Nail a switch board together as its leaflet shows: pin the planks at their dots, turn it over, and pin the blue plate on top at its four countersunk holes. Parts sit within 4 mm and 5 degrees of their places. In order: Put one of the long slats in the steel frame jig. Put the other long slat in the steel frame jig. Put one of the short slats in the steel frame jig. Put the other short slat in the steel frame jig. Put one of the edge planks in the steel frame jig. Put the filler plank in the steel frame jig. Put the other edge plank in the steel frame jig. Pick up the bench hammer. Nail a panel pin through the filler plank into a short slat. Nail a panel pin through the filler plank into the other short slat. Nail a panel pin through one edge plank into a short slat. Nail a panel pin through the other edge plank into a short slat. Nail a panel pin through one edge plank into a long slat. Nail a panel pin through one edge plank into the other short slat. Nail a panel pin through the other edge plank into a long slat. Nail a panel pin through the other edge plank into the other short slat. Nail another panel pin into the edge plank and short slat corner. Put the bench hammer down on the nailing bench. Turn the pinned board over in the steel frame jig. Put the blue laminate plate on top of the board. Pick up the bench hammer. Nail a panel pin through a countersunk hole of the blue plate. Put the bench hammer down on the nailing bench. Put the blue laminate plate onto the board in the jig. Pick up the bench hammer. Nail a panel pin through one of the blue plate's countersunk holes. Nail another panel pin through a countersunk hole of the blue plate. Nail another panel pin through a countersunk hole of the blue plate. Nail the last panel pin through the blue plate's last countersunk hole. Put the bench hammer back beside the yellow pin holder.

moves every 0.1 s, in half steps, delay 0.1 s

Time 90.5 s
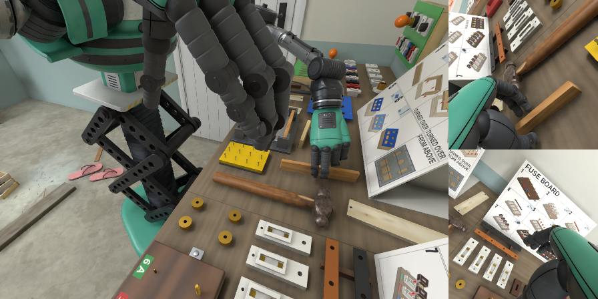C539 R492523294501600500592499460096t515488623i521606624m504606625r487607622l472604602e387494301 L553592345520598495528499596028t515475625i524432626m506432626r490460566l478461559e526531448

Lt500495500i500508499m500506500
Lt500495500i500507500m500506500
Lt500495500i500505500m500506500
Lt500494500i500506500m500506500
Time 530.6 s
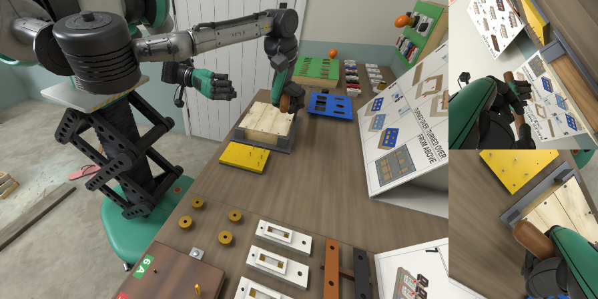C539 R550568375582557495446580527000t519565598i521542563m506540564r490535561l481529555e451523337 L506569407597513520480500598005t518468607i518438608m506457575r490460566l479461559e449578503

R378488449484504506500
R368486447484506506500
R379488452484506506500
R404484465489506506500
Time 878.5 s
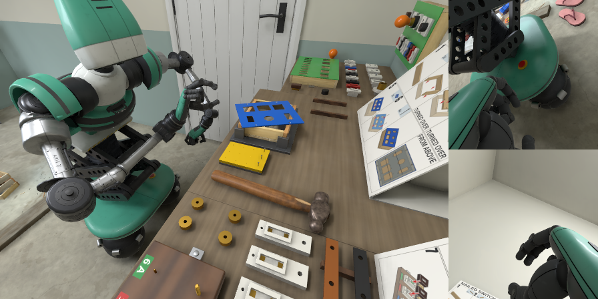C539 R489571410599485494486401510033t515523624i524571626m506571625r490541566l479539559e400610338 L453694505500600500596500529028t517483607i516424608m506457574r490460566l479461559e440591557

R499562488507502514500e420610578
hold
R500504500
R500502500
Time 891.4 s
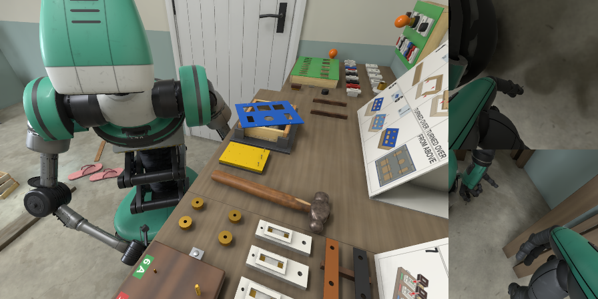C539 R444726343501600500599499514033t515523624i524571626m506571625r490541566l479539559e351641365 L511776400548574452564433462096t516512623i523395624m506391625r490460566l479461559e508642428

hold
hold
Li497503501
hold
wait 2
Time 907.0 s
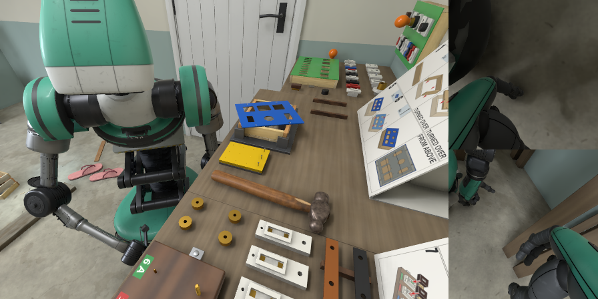C539 R444726343501600500599499514033t515523624i524571626m506571625r490541566l479539559e351641365 L511784400560569459557428461096t516512623i521398625m506393625r490460566l479461559e486650413

hold
L503498499
L501496498
L500494500
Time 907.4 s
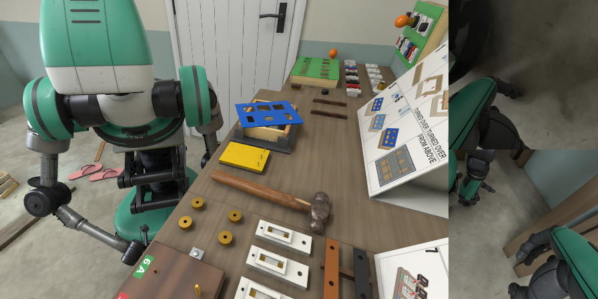C539 R444726343501600500599499514033t515523624i524571626m506571625r490541566l479539559e351641365 L511784399560569459557428461096t516512623i521398625m506393625r490460566l479461559e487650413

L499494502
hold
L500498500
hold
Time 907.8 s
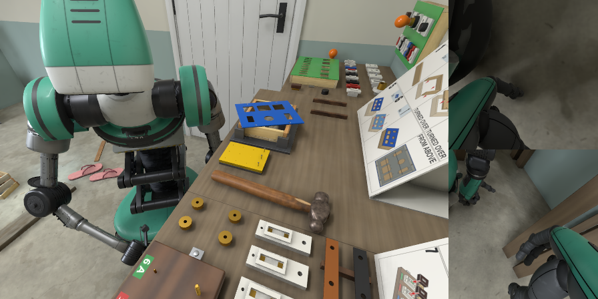C539 R444726343501600500599499514033t515523624i524571626m506571625r490541566l479539559e351641365 L511783400560569460557428461096t516512623i521398625m506393625r490460566l479461559e491649418

hold
hold
L500500500i503496499
L500502500
hold
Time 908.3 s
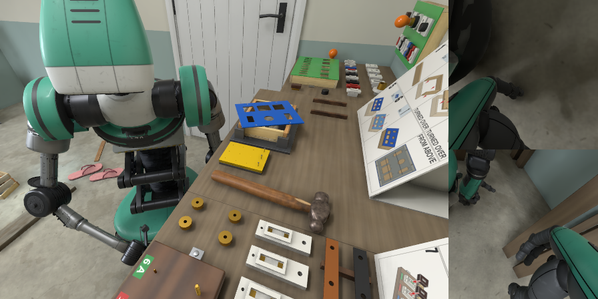C539 R444726343501600500599499514033t515523624i524571626m506571625r490541566l479539559e351641365 L511783400560569459557428461096t516512623i522396625m506393625r490460566l479461559e491649418

L500502500
L500504500
Le472504468
hold
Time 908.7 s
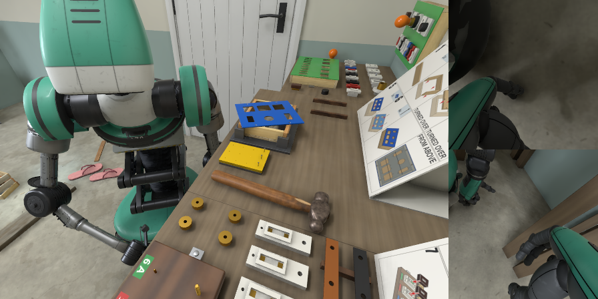C539 R444726343501600500599499514033t515523624i524571626m506571625r490541566l479539559e351641365 L511784400560569459557428461096t516512623i524394624m506393625r490460566l479461559e488649415

L499500502
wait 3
Li498497499
hold
hold
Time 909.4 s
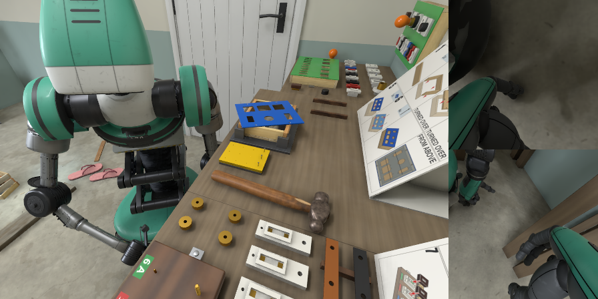C539 R444726343501600500599499514033t515523624i524571626m506571625r490541566l479539559e351641365 L511784400560569459557428461096t516512623i523394624m506393625r490460566l479461559e486650412

hold
hold
hold
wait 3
L503498499e511500514
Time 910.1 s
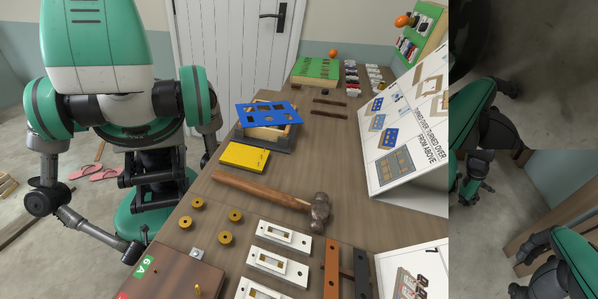C539 R444726343501600500599499514033t515523624i524571626m506571625r490541566l479539559e351641365 L511784400560569459557428461096t516512623i522392623m506393625r490460566l479461559e486650412

L501496498e525498528
L500494500
L497494501
hold
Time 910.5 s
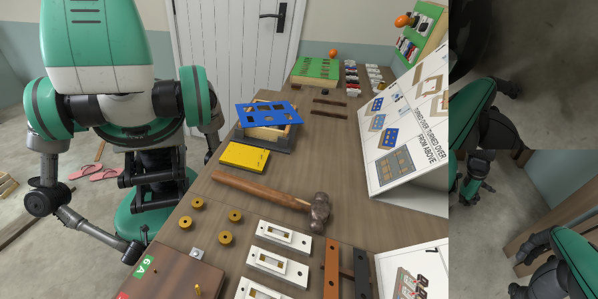C539 R444726343501600500599499514033t515523624i524571626m506571625r490541566l479539559e351641365 L511783399560569459557428461096t516512623i522392623m506393625r490460566l479461559e490649416

hold
hold
L503490499
L503480499
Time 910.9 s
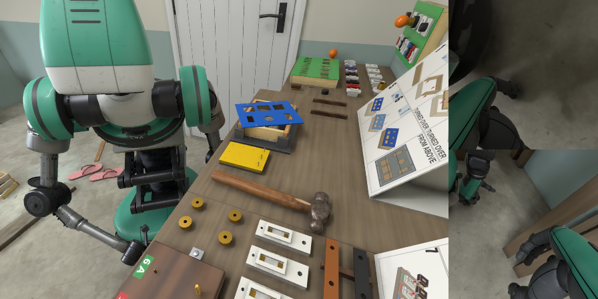C539 R444726343501600500599499514033t515523624i524571626m506571625r490541566l479539559e351641365 L510783400560569459557428461096t516512623i522392623m506393625r490460566l479461559e491649418

L501474503
L497476501
L500484500
hold
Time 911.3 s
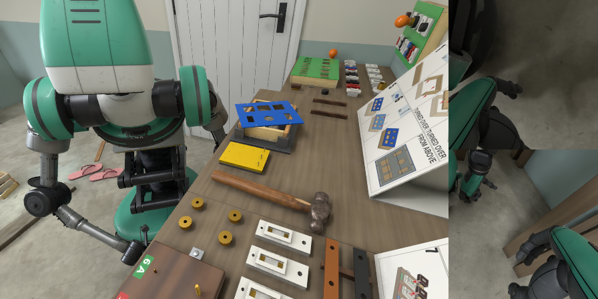C539 R444726343501600500599499514033t515523624i524571626m506571625r490541566l479539559e351641365 L511778400560569460557428461096t516512623i522392623m506393625r490460566l479461559e499646426

hold
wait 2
B499499502
B497497508
B493495518
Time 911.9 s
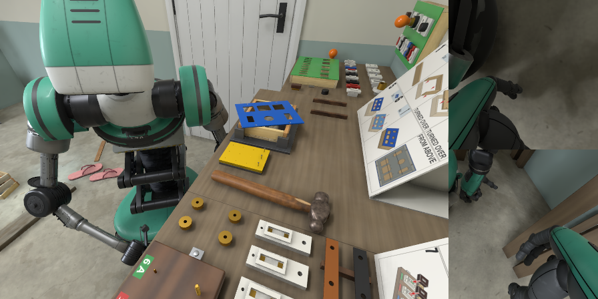C539 R444726343501600500599499514033t515523624i524571626m506571625r490541566l479539559e351641365 L511778400560569460557428461096t516512623i522392623m506393625r490460566l479461559e500646427

B490491529
B486488540
B483485549
B480482558
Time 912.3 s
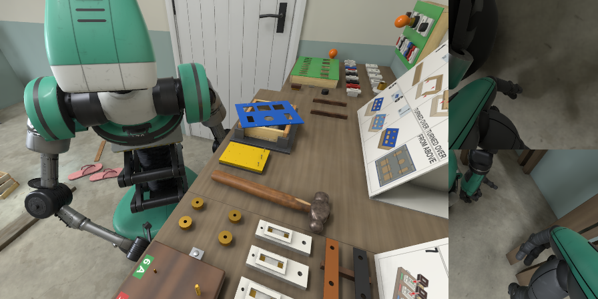C539 R448726349501600500598499522033t515523624i524571626m506571625r490541566l479539559e353641363 L510778410563569464560428465096t516512623i522392623m506393625r490460566l479461559e497646436

B478479565
B475477572
B473476577
B472474582
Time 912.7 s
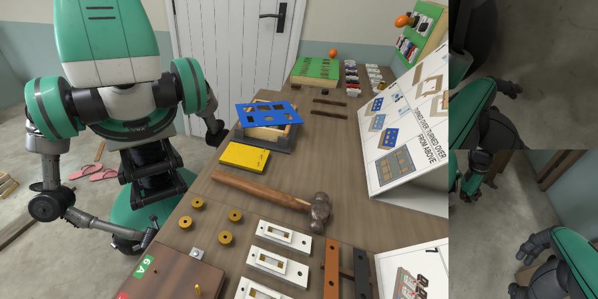C539 R454726363501600500592499539033t515523624i524571626m506571625r490541566l479539559e358641360 L504778434568569476565428477096t516512623i522392623m506393625r490460566l479461559e487646457

B472472585
B471472587
B471472588
B471473587
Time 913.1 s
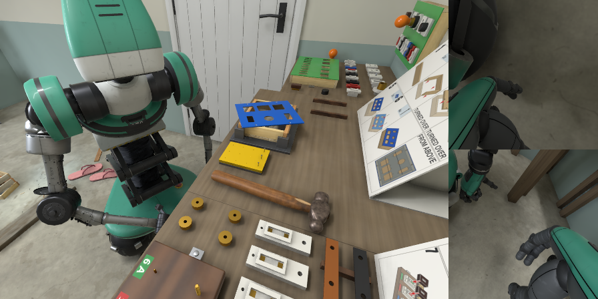C539 R458726382501600500581499559033t515523624i524571626m506571625r490541566l479539559e365641357 L490778463572569492569428492096t516512623i522392623m506393625r490460566l479461559e468646482

B472473584
B472474580
B474476575
B476478569
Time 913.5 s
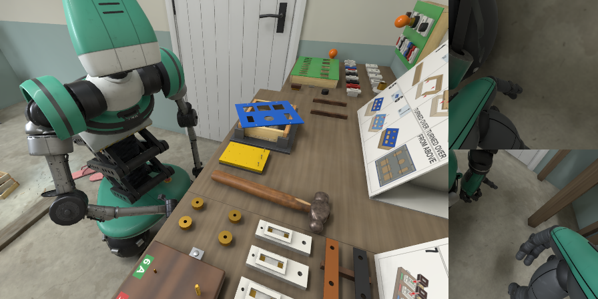C539 R458726403501600500564499577033t515523624i524571626m506571625r490541566l479539559e374641356 L470778489572569509569428509096t516512623i522392623m506393625r490460566l479461559e444646502

B479481562
B482483554
B485486545
B487489535
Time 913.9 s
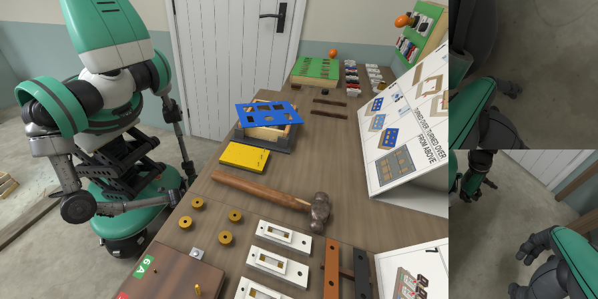C539 R454726418501600500550499587033t515523624i524571626m506571625r490541566l479539559e380641357 L451778505569569522566428521096t516512623i522392623m506393625r490460566l479461559e423646513

B491493525
B495496514
hold
hold
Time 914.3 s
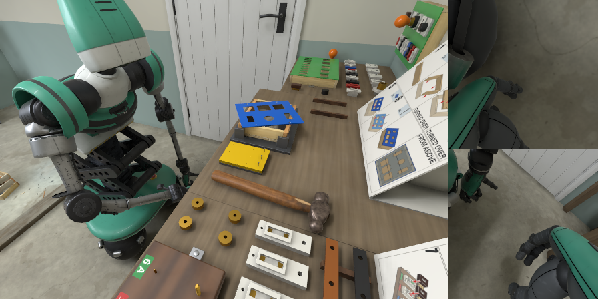C539 R452726424501600501543499590033t515523624i524571626m506571625r490541566l479539559e383641358 L442778510567569527564428526096t516512623i522392623m506393625r490460566l479461559e413646517

hold
hold
L517492496497492497500
L538484493495482496500
L559474489492474492500
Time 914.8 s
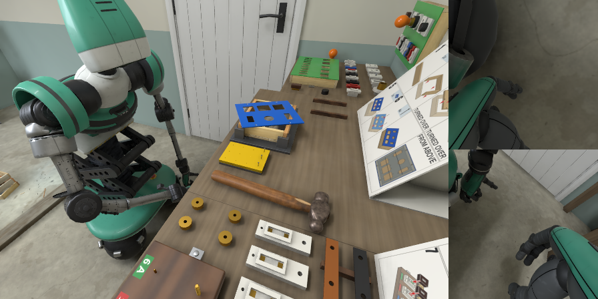C539 R452726424501600501543499590033t515523624i524571626m506571625r490541566l479539559e382641358 L443777510567569528563427528096t516512623i522392623m506393625r490460566l479461559e413646517

L571468487491468490500
L578466486490464489500
L579464484490462489500
L577462483489464491500
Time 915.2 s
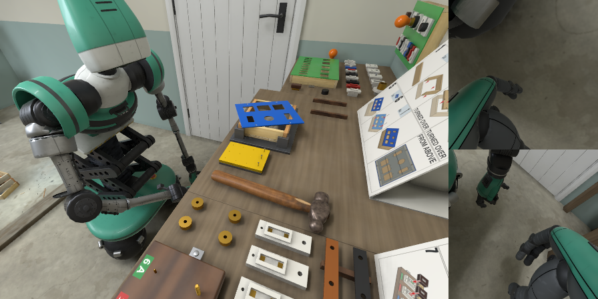C539 R452726424501600501543499590033t515523624i524571626m506571625r490541566l479539559e382641358 L456772508564567538551426544096t516512623i522392623m506393625r490460566l479461559e417644521

L573458482487464490500
L572456481486464492500
L568454479486464492500
L567450477485464494500
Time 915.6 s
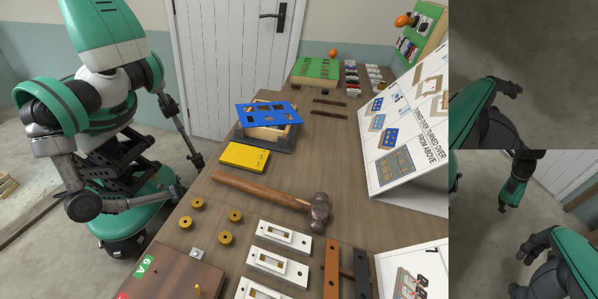C539 R452726424501600501543499590033t515523624i524571626m506571625r490541566l479539559e382641358 L471764505557567548533428562096t516512623i522392623m506393625r490460566l479461559e420642523

L562444477485464494500
L561434476485464494500
L557426475485464495500
L553416473482464496500
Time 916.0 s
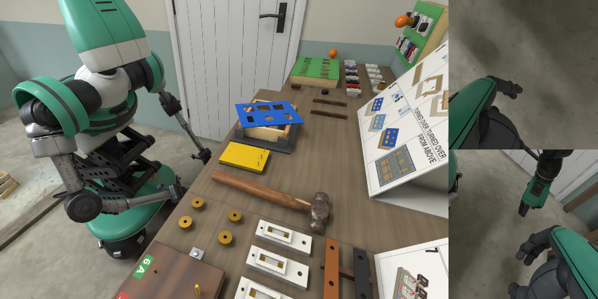C539 R452726424501600501543499590033t515523624i524571626m506571625r490541566l479539559e382641358 L483752500546570554512434575096t516512623i522392623m506393625r490460566l479461559e422640526

L551410474482466496500
L544412475484468497500
L537422479487472499500
L527440483489478500500e498498505
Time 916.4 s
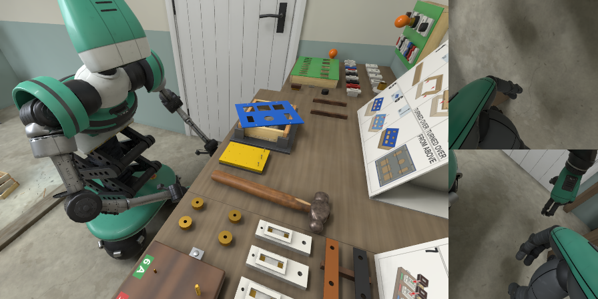C539 R452726424501600501543499590033t515523624i524571626m506571625r490541566l479539559e382641358 L493735495535576555491444583096t516512623i522392623m506393625r490460566l479461559e423637531

L521456487492486499500
L510478493
L505490498500498500500
hold
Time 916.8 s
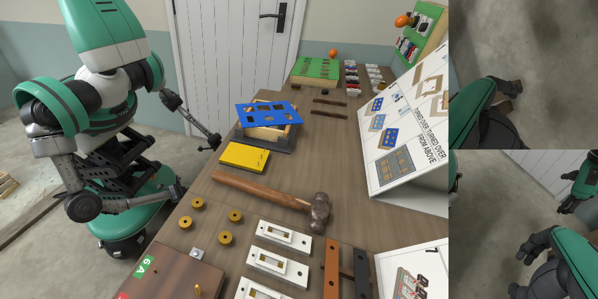C539 R452726424501600501543499590033t515523624i524571626m506571625r490541566l479539559e382641358 L497726492529579554482449584096t516512623i522392623m506393625r490460566l479461559e422637532

hold
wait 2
R500498500
R503492499e494496508 L501492498e500492500
R503480499e486486518 L503478499499500497500e502478501
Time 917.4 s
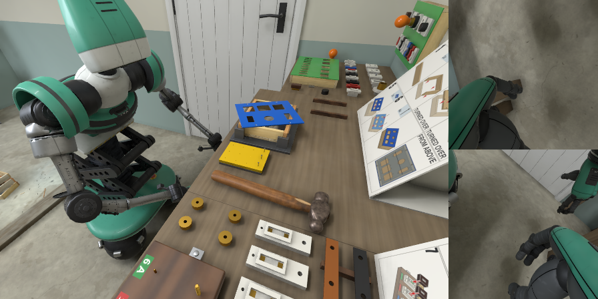C539 R452726424501600501543499590033t515523624i524571626m506571625r490541566l479539559e382641358 L497726492529579554482449584096t516512623i522392623m506393625r490460566l479461559e423637532

R504466500499500497500e482470525 L505464498e503462499
R504454500e484456528 L503456499e504450495
R503446499e485448529 L503446499e502444495
R501440498e485444524 L500440500500500500500e500438500
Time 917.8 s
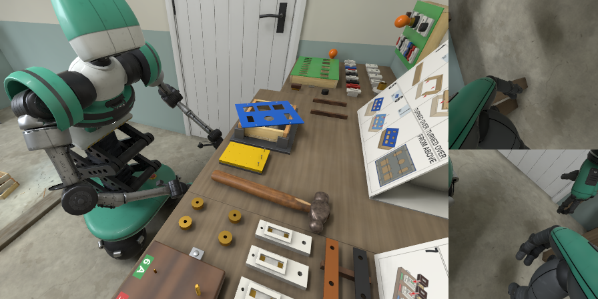C539 R453718423502600500543499590033t515523624i524571626m506571625r490541566l479539559e380636362 L498718492530579554481449584096t516512623i522392623m506393625r490460566l479461559e423630532

R500444500e489444521 L500444500e499442497
R500454500e495444522 L500454500e499446493
R500460500e497444523 L498458499e498448490
R499456502e497444521 L500456500e498446490
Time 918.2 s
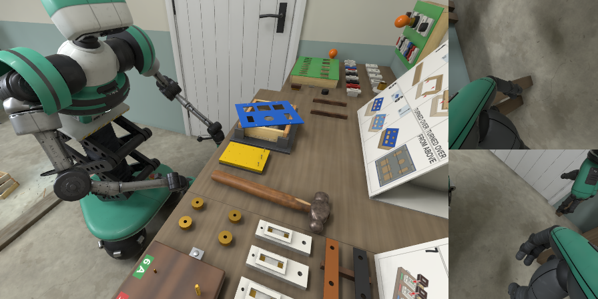C539 R453707423502600500543499590033t515523624i524571626m506571625r490541566l479539559e377625366 L499707492530579554481450584096t516512623i522392623m506393625r490460566l479461559e423619531

R500454500e496442518 L500454500e497446492
R499456502e498444519 L500456500e498448490
R498462499e497444521 L498460499e498450490
R499458502e498444519 L498458499e498450490
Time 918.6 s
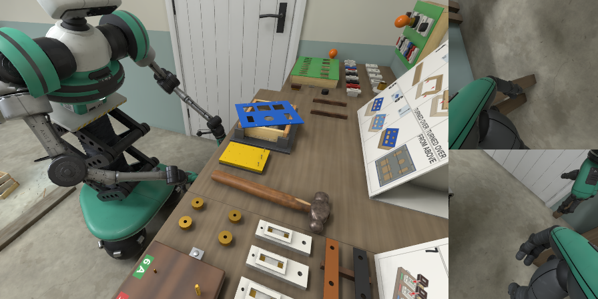C539 R453699423502600500543499590033t515523624i524571626m506571625r490541566l479539559e377613370 L499698492530579554481449584096t516512623i522392623m506393625r490460566l479461559e423608529

R500458500e500444520 L500458500e498450490
R500458500e500444520 L497458501e498450490
R498458499e500444520 L497460501e498450490
R498458499e501444518 L497458501e498448490
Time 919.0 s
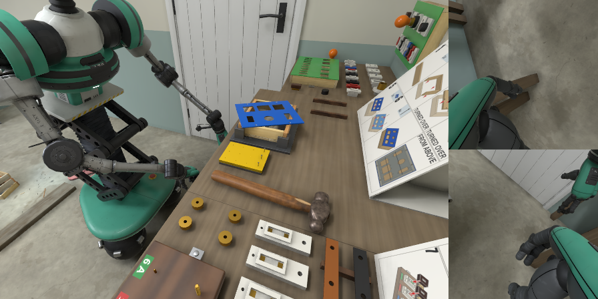C539 R453690423502600500543499590033t515523624i524571626m506571625r490541566l479539559e377602374 L498690492530579554481449584096t516512623i522392623m506393625r490460566l479461559e423598527

R497458501e501444518 L497458501e499450488
R499458502e503444519 L498458499e499450488
R497460501e503444519 L498460499e499450487
R497458501e505444519 L498460499e499450487
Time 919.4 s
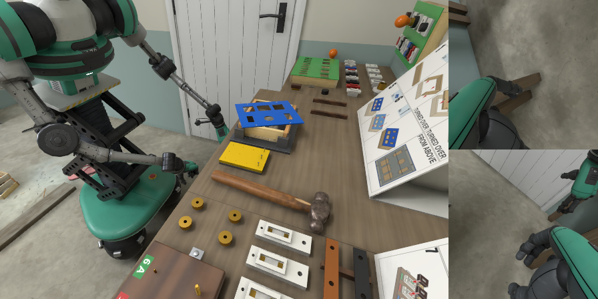C539 R453682424502600500543499590033t515523624i524571626m506571625r490541566l479539559e377591378 L498681492530579554481449584096t516512623i522392623m506393625r490460566l479461559e422588525

R497462501e506442522 L497462503e497450486
R497468501e511442531 L497468503499500502500e500450480
R497480503499500502500e510456526 L496480500e502464481
Re507478514 L497492501e500482489
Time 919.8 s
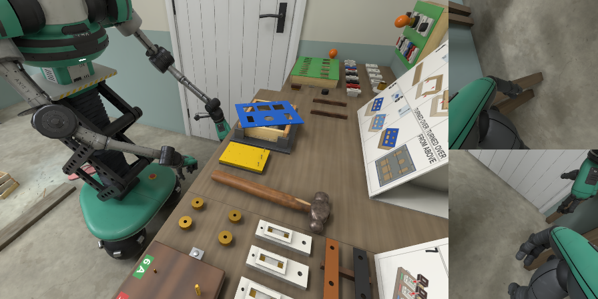C539 R452675424502600500543499590033t515523624i524571626m506571625r490541566l479539559e379579382 L498674492529579554481449584096t516512623i522392623m506393625r490460566l479461559e422577522

R497500501 L497502501502500501500
R501500498 L502498501
hold
hold
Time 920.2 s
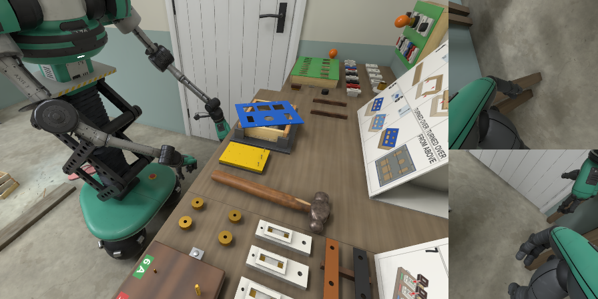C539 R452675424501600500543500590033t515523624i524571626m506571625r490541566l479539559e379576384 L497674492529579554482449584096t516512623i522392623m506393625r490460566l479461559e422575520

hold
L500498500
R502492496502500501500 L501494498498498499500
R500474485503502499500 L500478496493494501500
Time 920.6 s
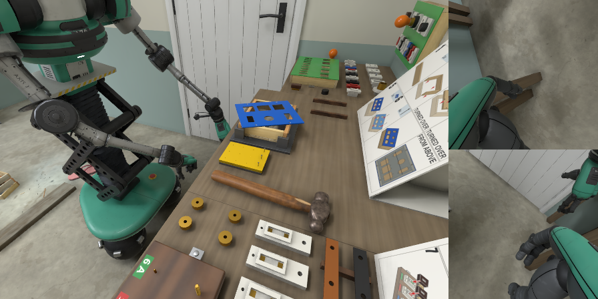C539 R452674424501600500543500590033t515523624i524571626m506571625r490541566l479539559e379576384 L497674492529579554482449584096t516512623i522392623m506393625r490460566l479461559e422575520

R498452471505506498500 L499460493486490503500
R493430456506510496500 L498440490481484505500
R493414447508510497500 L497428486476480505500
R493406442508510497500 L498422484473478506500
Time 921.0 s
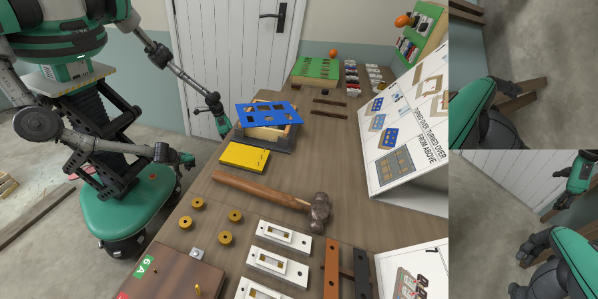C539 R451664418503600503547496588033t515523624i524571626m506571625r490541566l479539559e373576374 L497666490523585548475457587096t516512623i522392623m506393625r490460566l479461559e420574526

R493406440508512497500 L497424486473478508500
R495406441508512497500 L497422486473478508500
R495406441508512497500 L497422486473478508500
R495404441511510496500 L497424486473478506500
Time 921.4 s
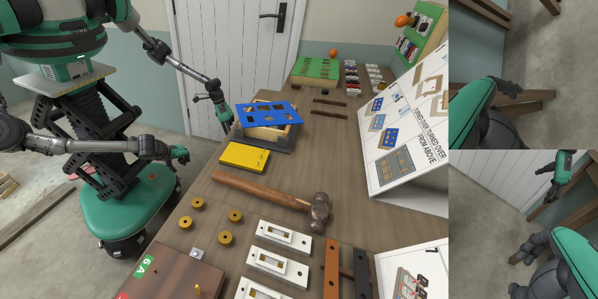C539 R450645406506599508553490584033t515523624i524571626m506571625r490541566l479539559e363572359 L496650487513593534463473589096t516512623i522392623m506393625r490460566l479461559e417572534

R493404442511510496500 L497424486473478506500
R494404443509512495500 L496422485472478505500
R494406445509512495500 L496420485473478506500
R494404445511512494500 L496414483475476507500
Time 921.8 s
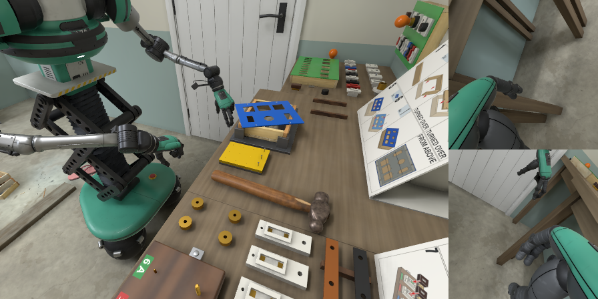C539 R449625395511599513559483579033t515523624i524571626m506571625r490541566l479539559e354565348 L495635483505599516450488586096t516512623i522392623m506393625r490460566l479461559e414569540

R494404445512512492500 L498408480478474506500
R493402447511512490500 L498404480483472504500
R492402448511512490500 L499402478488472501500
R492402448511512490500 L498400475493472501500
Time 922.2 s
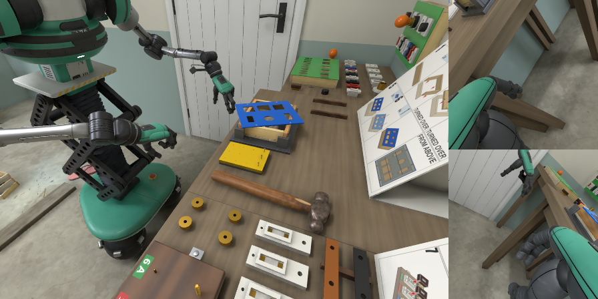C539 R448606384519596519564473572033t515523624i524571626m506571625r490541566l479539559e345557340 L494616478501600503435498576096t516512623i522392623m506393625r490460566l479461559e411568544

R493402447513512490500 L498400475495472502500
R490404448513512490500 L498402475497470501500
R492402448511512490500 L500402474499470502500
R492402448511512490500 L500400474500472500500e537504470
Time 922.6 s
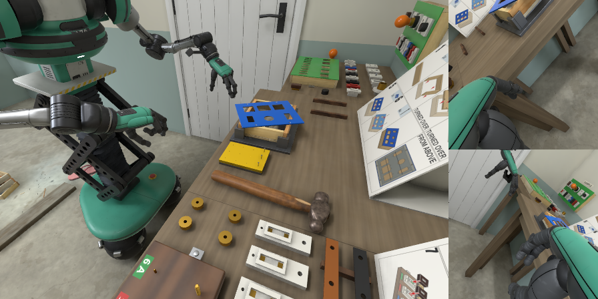C539 R446586374527593525567463564033t515523624i524571626m506571625r490541566l479539559e337547334 L494597473500600500421500561096t516512623i522392623m506394625r490460566l479461559e413567543

R492404448512512488500 L500402476500472500500
R492412453511510490500 L499412478500474500500
R493424460510508491500 L500424480502478501500
R496440470509508495500 L500442485502484501500
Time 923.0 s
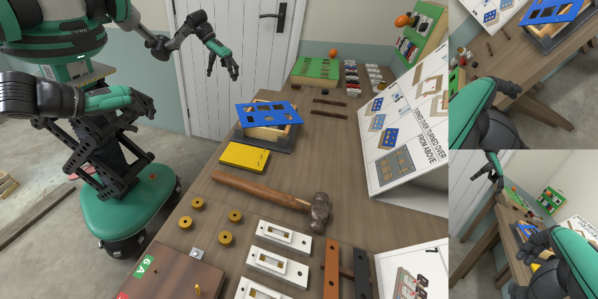C539 R445567365536589529569454556033t515523624i524571626m506571625r490541566l479539559e330536331 L494578468500600499411501545096t516512623i522392623m506394625r490460566l479461559e421568537

R497458477506506496500 L499458488500488500500
R499478488 L501478494
hold
L500500500
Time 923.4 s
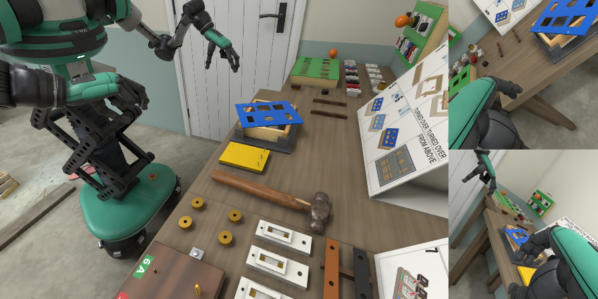C539 R444560361540586531569450552033t515523624i524571626m506571625r490541566l479539559e327531330 L494570466501600500408501538096t516512623i522392623m506394625r490460566l479461559e427566533

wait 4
R500498500
B501500501
B502500501
B503500500
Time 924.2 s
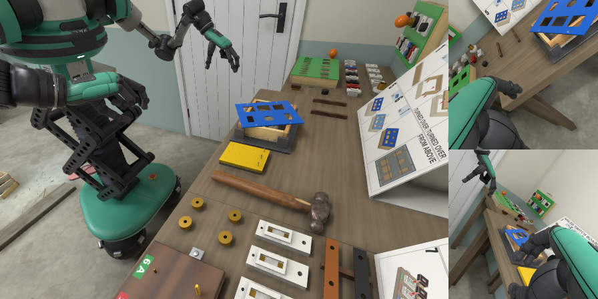C539 R444560361540586531569450552033t515523624i524571626m506571625r490541566l479539559e327531330 L494571467500600500408501539096t516512623i522392623m506394625r490460566l479461559e427566533

B503500499
B504500500
B504500500
B505500500
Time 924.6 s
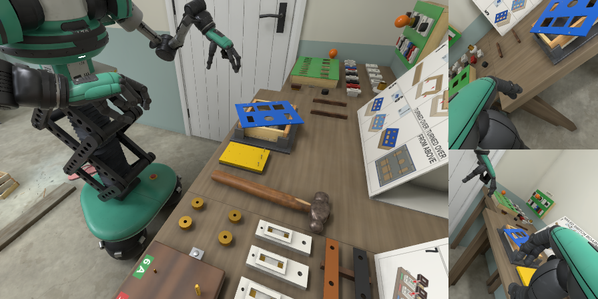C539 R446560361540587531569450552033t515523624i524571626m506571625r490541566l479539559e328531330 L495571466500600500408501539096t516512623i522392623m506394625r490460566l479461559e428566533

B506500500
B507500500
B507500500
B507500500
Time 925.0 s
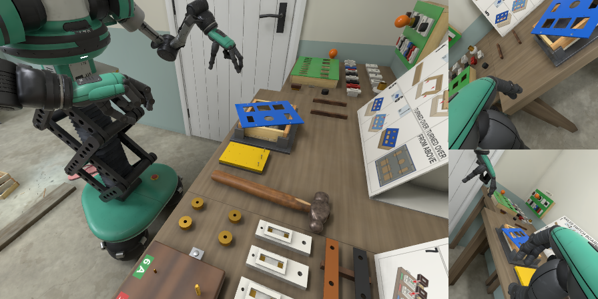C539 R448560360540587531569450552033t515523624i524571626m506571625r490541566l479539559e330531329 L498571465500600500408500539096t516512623i522392623m506394625r490460566l479461559e430566532

B508500500
B509500499
B509501500
B509501500
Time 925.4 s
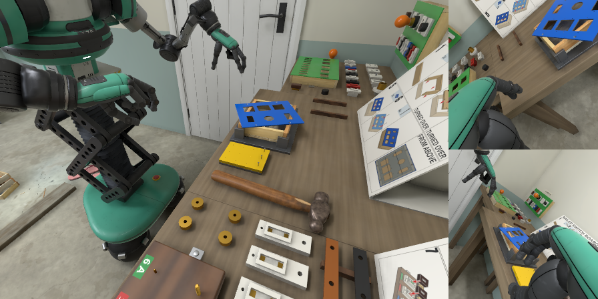C539 R451560358540587531569450552033t515523624i524571626m506571625r490541566l479539559e333531327 L501571463500600500408501539096t516512623i522392623m506394625r490460566l479461559e433566531

B510500500
B511500499
B511500500
B511500500
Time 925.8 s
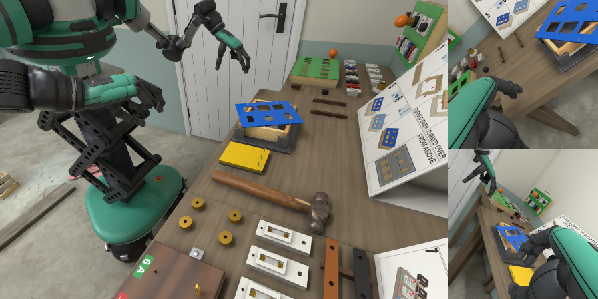C539 R455560357540586531569450552033t515523624i524571626m506571625r490541566l479539559e337531326 L504571462500600500408501539096t516512623i522392623m506394625r490460566l479461559e437566529

B511500500
B511501500
B511500500
B512500500
